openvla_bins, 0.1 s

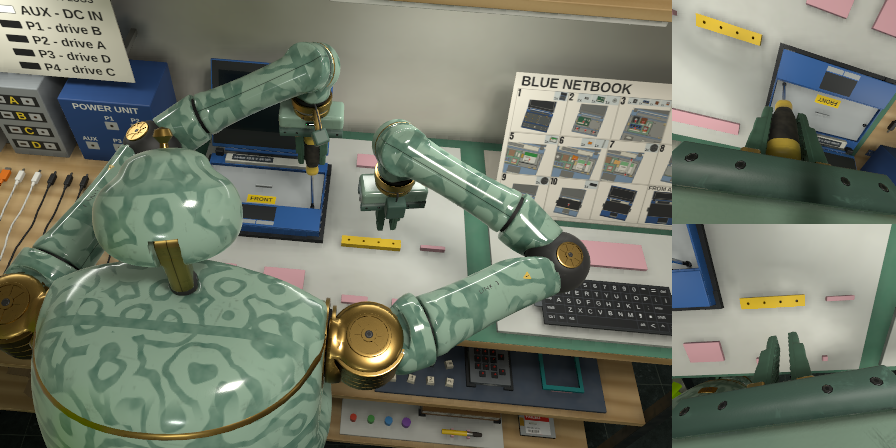R 93 -3 1090, -3 55 83, 100 -5 8, 13. L -45 -127 1121, -3 60 80, -100 -5 0, 29. Base. Camera 1842, 3 -60 -80

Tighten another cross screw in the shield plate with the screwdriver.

128 128 128 128 128 128 30 128 128 128 127 140 143 1 128 128 128
